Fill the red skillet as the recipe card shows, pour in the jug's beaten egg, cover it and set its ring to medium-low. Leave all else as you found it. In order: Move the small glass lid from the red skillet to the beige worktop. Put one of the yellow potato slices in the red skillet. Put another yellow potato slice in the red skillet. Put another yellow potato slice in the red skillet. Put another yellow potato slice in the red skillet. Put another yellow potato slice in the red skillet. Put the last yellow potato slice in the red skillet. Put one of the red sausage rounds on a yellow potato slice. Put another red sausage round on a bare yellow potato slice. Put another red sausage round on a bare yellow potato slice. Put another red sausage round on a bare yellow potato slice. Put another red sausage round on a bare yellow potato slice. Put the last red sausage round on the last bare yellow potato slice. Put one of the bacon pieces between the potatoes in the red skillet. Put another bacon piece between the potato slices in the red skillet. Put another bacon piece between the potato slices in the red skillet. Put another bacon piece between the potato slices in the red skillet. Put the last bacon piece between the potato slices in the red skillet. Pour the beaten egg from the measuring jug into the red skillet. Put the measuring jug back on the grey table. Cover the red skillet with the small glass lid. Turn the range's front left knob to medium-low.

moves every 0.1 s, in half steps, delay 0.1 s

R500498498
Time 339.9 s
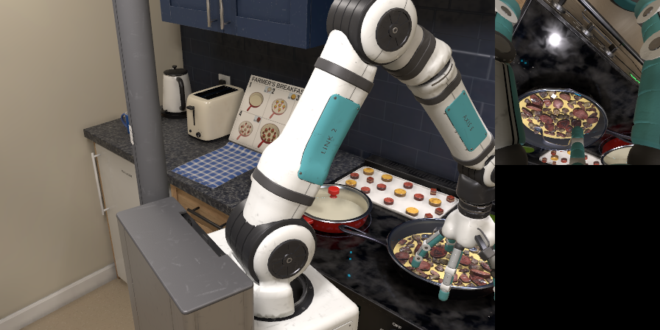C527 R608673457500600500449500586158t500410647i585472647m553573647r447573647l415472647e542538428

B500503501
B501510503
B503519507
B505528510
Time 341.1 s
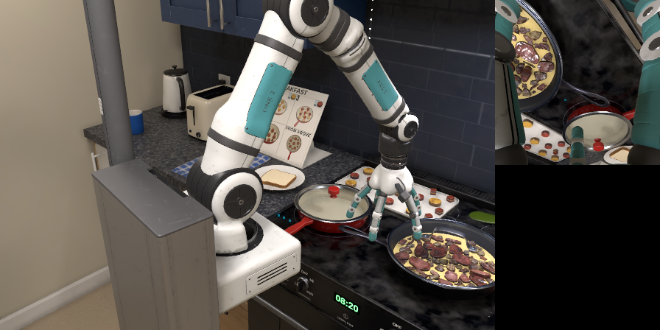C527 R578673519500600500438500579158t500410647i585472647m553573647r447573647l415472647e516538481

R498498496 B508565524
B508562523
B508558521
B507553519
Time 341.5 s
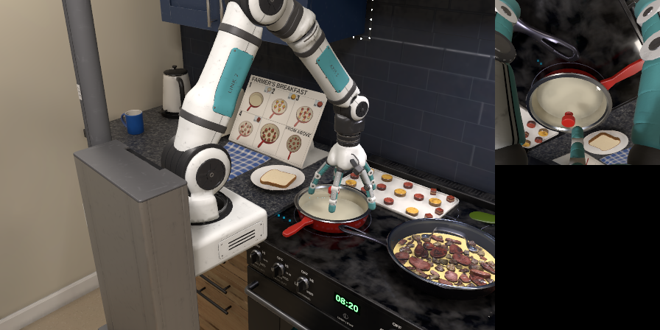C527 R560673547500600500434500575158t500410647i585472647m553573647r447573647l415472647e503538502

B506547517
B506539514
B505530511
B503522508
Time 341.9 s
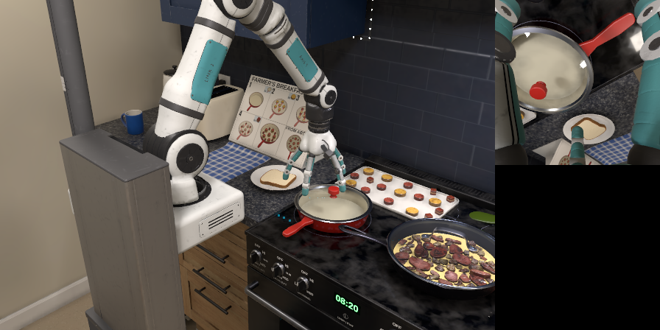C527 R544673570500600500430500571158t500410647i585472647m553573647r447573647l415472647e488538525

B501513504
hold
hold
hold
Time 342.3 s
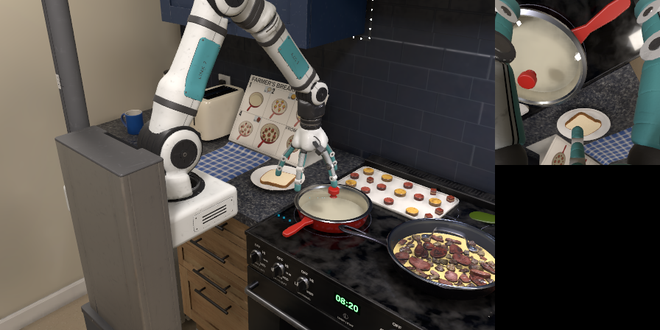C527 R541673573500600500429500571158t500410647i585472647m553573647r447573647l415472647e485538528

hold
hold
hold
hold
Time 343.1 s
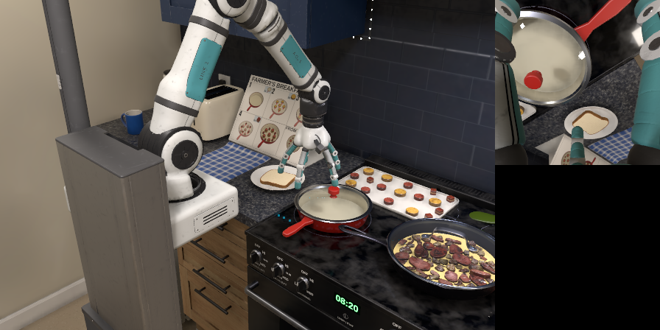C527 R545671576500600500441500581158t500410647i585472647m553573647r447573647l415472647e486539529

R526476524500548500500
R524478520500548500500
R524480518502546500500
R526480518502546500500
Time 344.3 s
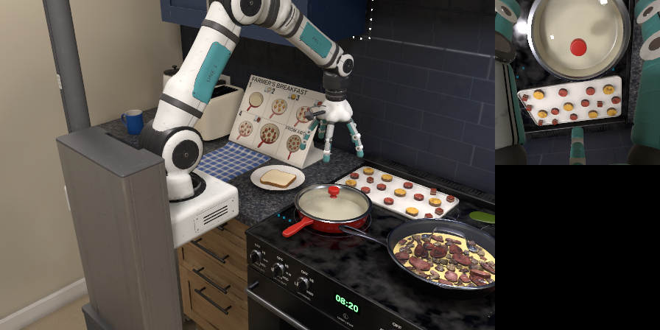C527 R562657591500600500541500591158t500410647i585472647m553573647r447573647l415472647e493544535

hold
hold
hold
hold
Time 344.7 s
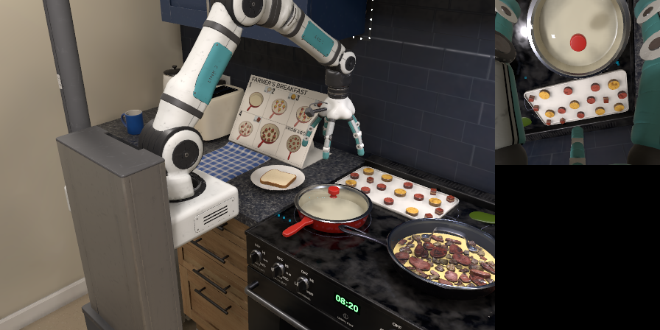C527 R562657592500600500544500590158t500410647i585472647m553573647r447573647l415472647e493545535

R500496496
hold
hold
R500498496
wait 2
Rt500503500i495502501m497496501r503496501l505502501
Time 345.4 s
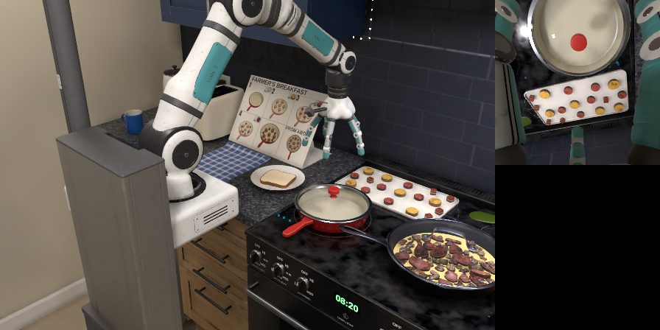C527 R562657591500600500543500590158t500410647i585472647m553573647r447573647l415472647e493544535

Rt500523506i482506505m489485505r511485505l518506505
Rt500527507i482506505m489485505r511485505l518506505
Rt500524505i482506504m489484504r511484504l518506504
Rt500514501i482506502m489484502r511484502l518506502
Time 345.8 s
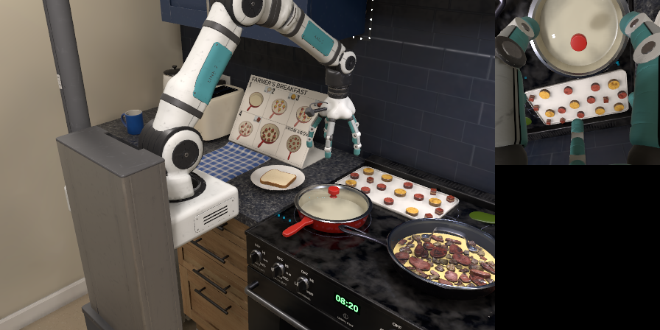C527 R562657591500600500543500590121t500436653i567478652m542557652r458557652l433478652e493544535

Rt500508499i483505501m490486501r510486501l517505501
Rt500507499i487504500m492489500r508489500l513504500
Rt500509498i490503499m494492499r506492499l510503499
Rt500511496i493502498m495494498r505494498l507502498
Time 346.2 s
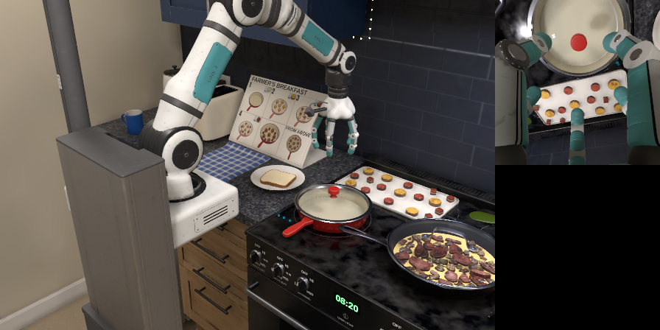C527 R562657591500600500543500590089t500448652i549484652m531542652r469542652l451484652e493544535

Rt500511496i494502498m496495498r504495498l506502498
Rt500509496i495502498m496495498r504495498l505502498
Ri495502498m496495498r504495498l505502498
Ri495502497m497495497r503495497l505502497
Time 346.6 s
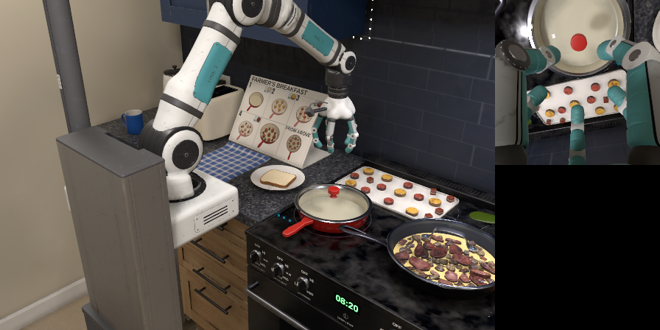C527 R562657591500600500543500590069t500460647i542486650m526536650r474536650l458486650e493544535

R498506496i495502497m497496497r503496497l505502497e500508500
R498520496e500522500
R500534498m499499499r501499499e502536500
R500544498i499500500l501500500e504544502
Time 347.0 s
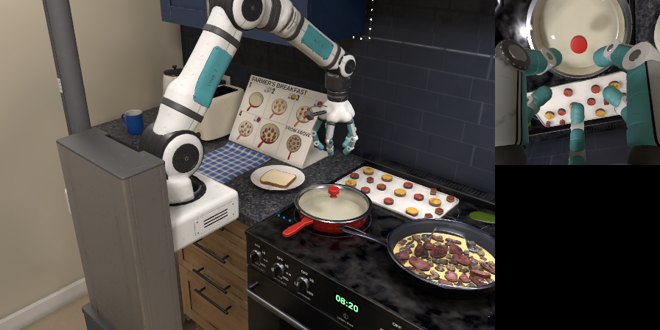C527 R562661591500600500543500590062t500461647i537488647m523532647r477532647l463488647e493549535

R500550498e504546504
R500546498e502544502
R500540498e500542500
R500538496e500542500
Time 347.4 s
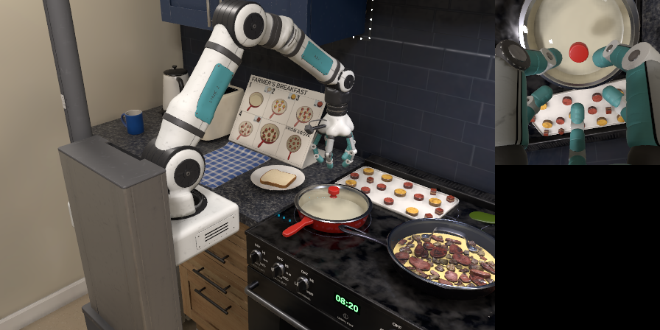C527 R562672591500600500543500590062t500461647i537488647m523531647r477531647l463488647e494559535

R500540496e500542500
R500538498e500542500
R500538498e500542500
R500536498e500542500
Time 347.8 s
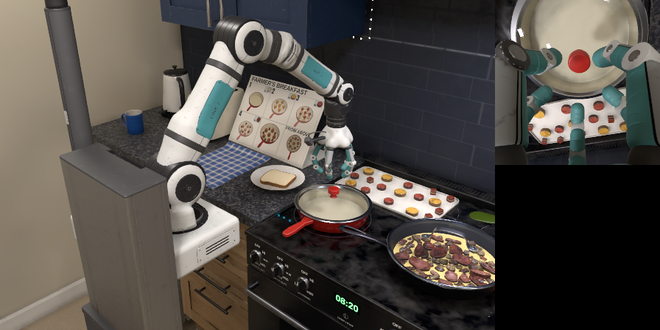C527 R562681591500600500543500590062t500461647i537488647m523531647r477531647l463488647e494568535

R500530496e498538498
R500516498e498526498
hold
hold
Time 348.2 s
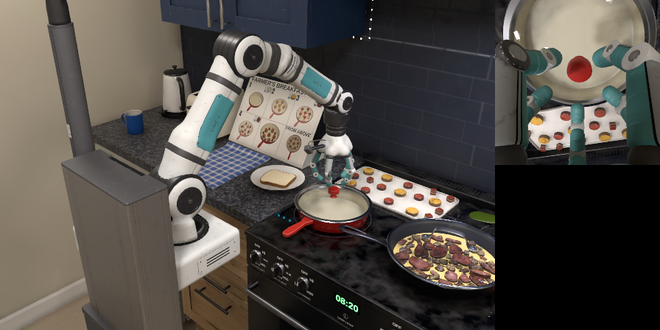C527 R562686591500600500543500590062t500461647i537488647m523531647r477531647l463488647e493574535

hold
R498500496
hold
R500510498
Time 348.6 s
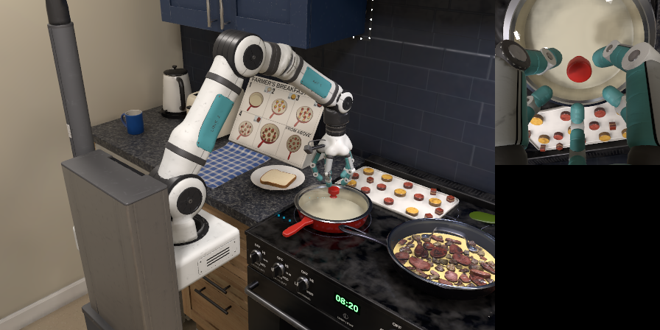C527 R562686591500600500543500590062t500461647i537488647m523531647r477531647l463488647e493573535

R504530502
R504542504
R504542504
R502534502
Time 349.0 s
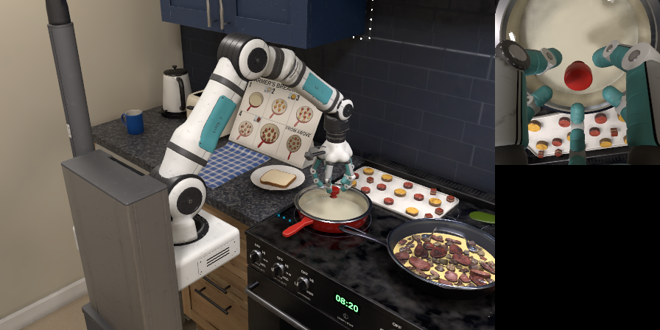C527 R563694592500600500543500590062t500461647i537488647m523531647r477531647l463488647e496577538

R502528502
R500518500
R500506498
hold
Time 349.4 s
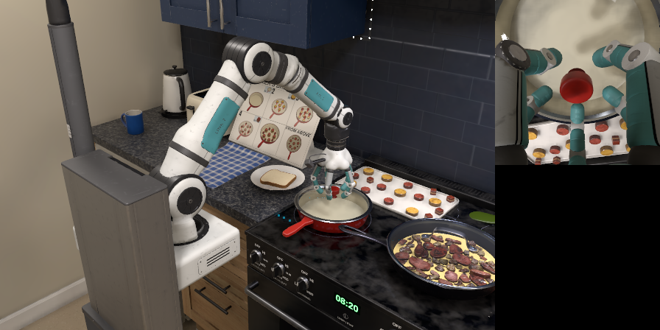C527 R564698593500600500543500590062t500461647i537488647m523531647r477531647l463488647e498578539

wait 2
Rt500504500i496501500m498497500r502497500l504501500
Rt500506500i495502500m497496500r503496500l505502500
Rt500506500i495502500m497496500r503496500l505502500
Rt500506500i495502500m497496500r503496500l505502500
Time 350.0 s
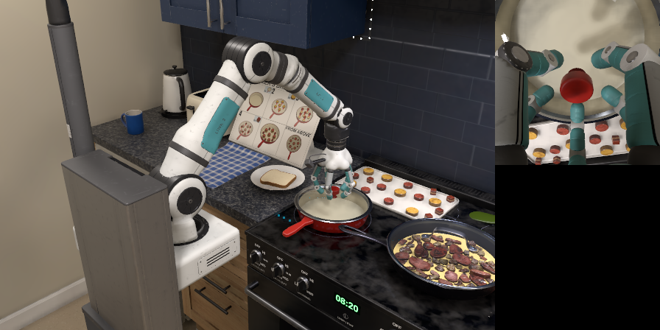C527 R564698593500600500543500590054t500465647i533489647m521529647r479529647l467489647e498578539

Rt500506500i495502500m497496500r503496500l505502500
Rt500506500i494502500m497496500r503496500l506502500
Rt500506500i494502500m497496500r503496500l506502500
Rt500506500i494502500m497496500r503496500l506502500
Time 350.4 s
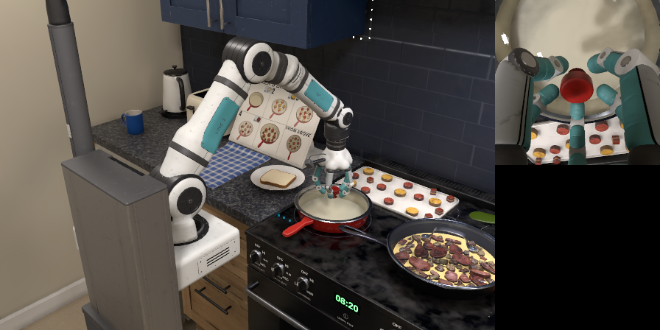C527 R564698593500600500543500590042t500473647i527491647m518524647r482524647l473491647e498578539

Rt500506500i494502500m497496500r503496500l506502500
Rt500501500i494502500m497496500r503496500l501500500
Rt500500499i494502499m497496500r503496500l501500499
Rt500502499i497501499m499499500r501499500l503501499
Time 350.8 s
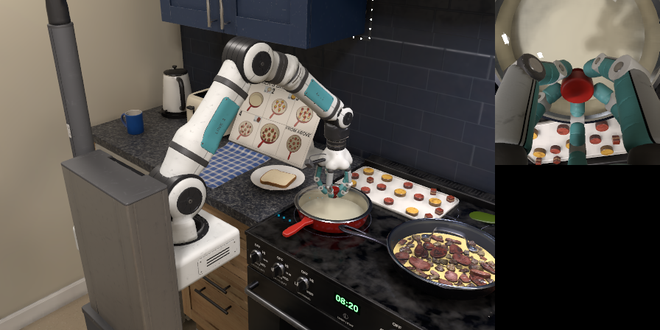C527 R563698593500600500543500590033t500476647i522493648m514520647r485520648l475492647e498578539

R500500498t500511495i487504493m494491494r507490494l515504493
Rt500518492i479507487m489484489r512483488l523507488
Rt500519490i476508485m487482487r514481486l525508485
Rr514481487l525508486
Rt500519490i475508485m486481487r514479486l526508485
Ri475508484m486481486r514479485l527508484
Rt500520489i473509483m485480485r515477484l528508483
R496480502t500522488i471509481m483478483r517475482l530509481
R491450507502498500500
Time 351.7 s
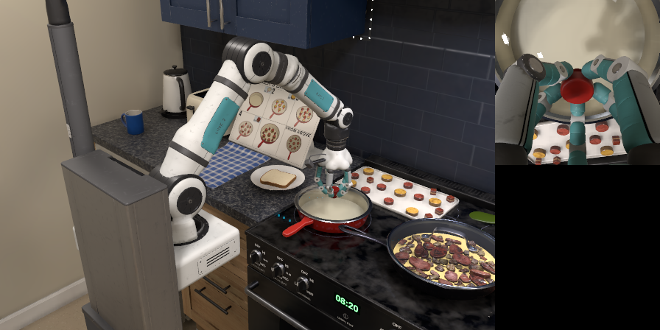C527 R563698593500600499543501590029t500478647i520494647m513518646r486520646l478493647e498578539

R472436522502494500500
R444448545500490500500m484477483
R425470563500486500500
R419486567500484500500
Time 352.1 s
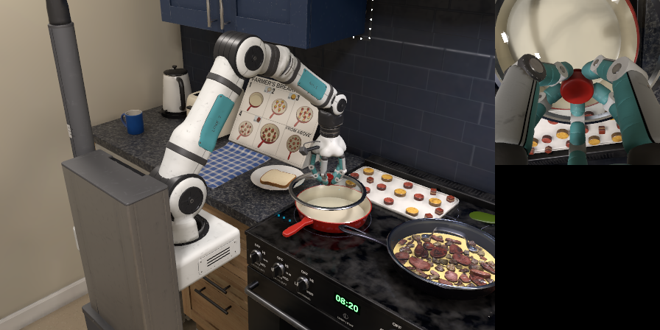C527 R555687601500600500538500593029t500479647i520494647m513518646r486520646l478493647e490574539

R419496567500484500500
R421496567500482500500
R421496567502482500500
R419496567502482502500
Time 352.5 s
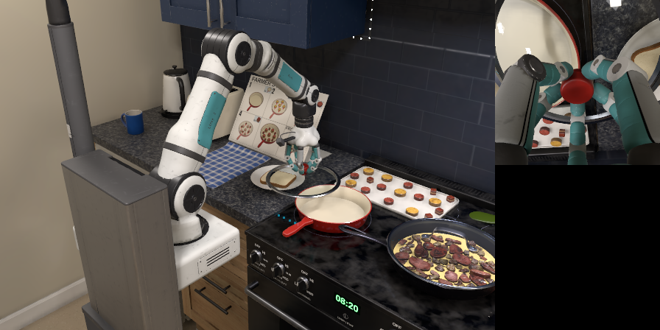C527 R537687616501600500525500597029t500479647i520494647m513518646r486520646l478493647e483574545

R419496567500480502500
R421496567500480500500
R421496567502480500500
R421494567502480500500r516474481l530508481
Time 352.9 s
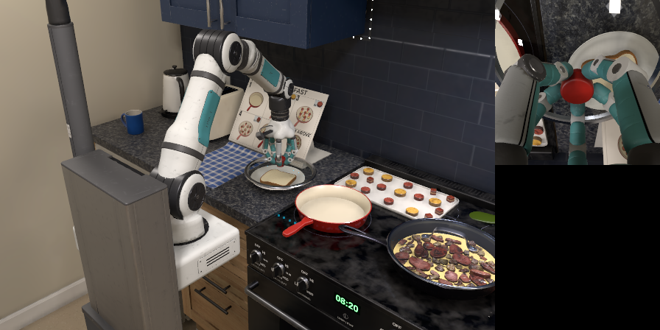C527 R519687632501600499511500599029t500479647i520494647m513518646r486520646l478493647e477577552

R419494567500480500500
R419496567500480502500
R421496567502480502500
R421496565502480500500
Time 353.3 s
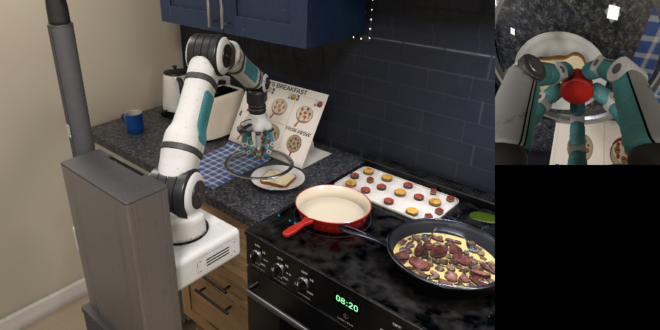C527 R501687648500600499495501600029t500478647i520494647m513518646r486519646l478493647e471582561

R419496565502480500500
R419496567502480500500
R421494567500482500500
R421494567500482502500
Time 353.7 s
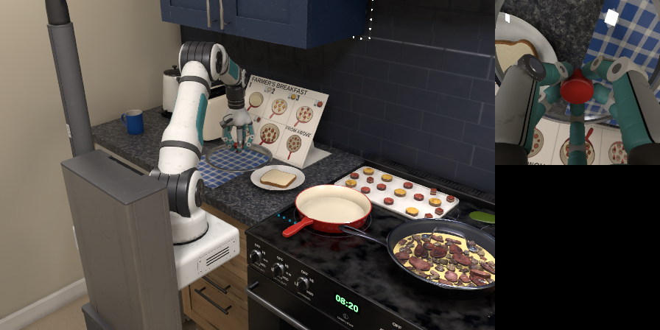C527 R483688664501600500480500598029t500478647i520494647m513518646r486519646l478493647e465590570

R421502567502482502500
R423512563502484500500
R438530551502486500500
R461552533502488500500
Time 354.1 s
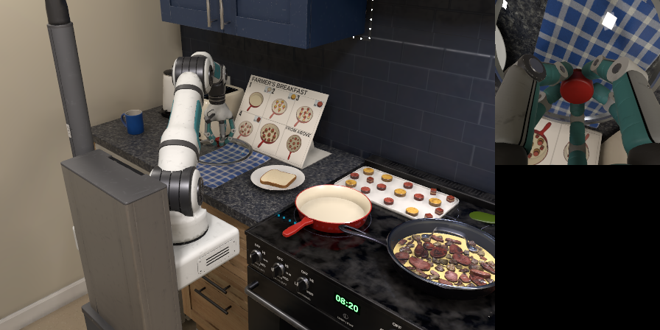C527 R465690679501600500467501594029t500478647i520494647m513518646r486519646l478493647e458604581

R479562516502490502500
R494558502
R500546498502498500500
R500534496
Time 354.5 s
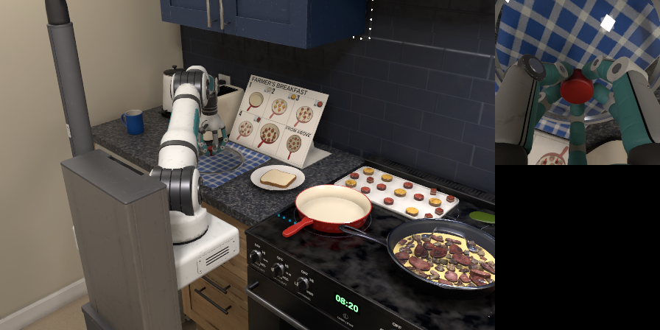C527 R461704682500600500462500592029t500478647i520494647m513518646r486519646l478493647e457612584

R500520496
R500504496500500500500
hold
hold
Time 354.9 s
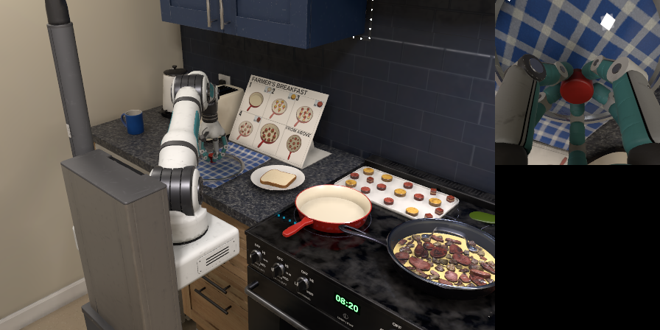C527 R461708683500600500461500592029t500478647i520494647m513518646r486519646l478493647e457613585

hold
Rt500505496i490502494m496494495r506491494l511504494
Rt500493498i505498499m503504499r497504499l495498499
Rt500493498
Rt500493498i505499499m503504499r497504499l495498499
R502502496t500488500i505499499m503505499r497505499l494498499
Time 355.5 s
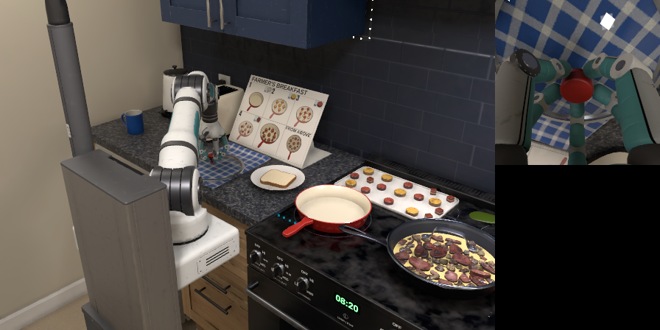C527 R461708683501600500461500592038t500472645i524492646m515521645r483522645l474492646e457613585

Rt500489502i507498501m505506501r496507501l493498501
Rt500493502i508497501m506508502r495508501l492497501
Ri508497501
R500496496i506497501r498503501
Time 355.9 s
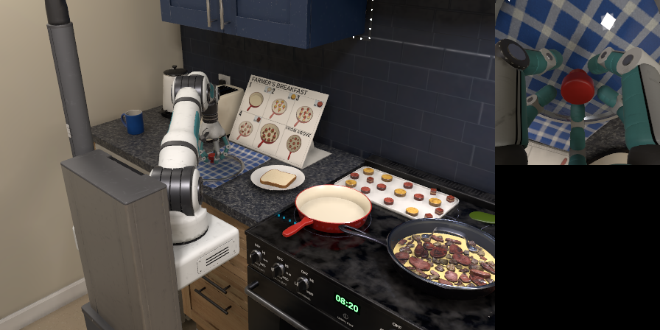C527 R461709682501600500461500592058t500461646i532490646m520529645r479530646l466489646e457613585

Rm502502501
Rl499500500
Ri501500500
R500494496
R500470496
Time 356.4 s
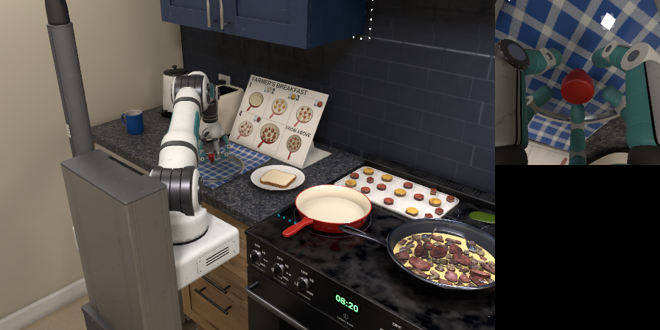C527 R461709682501600500461500592062t500461646i536488647m523531647r477532647l463488646e457613585

R505446492
R522440476
R543446460
R558460451
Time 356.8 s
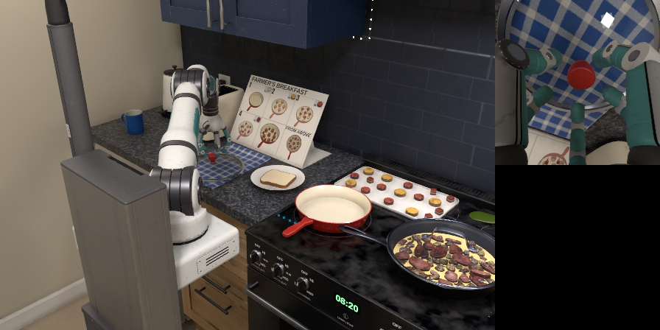C527 R463700680501600500461500592062t500461646i536488647m523531647r477532647l463488646e458607582

R564474444
R563482442
R560482445
R554484449
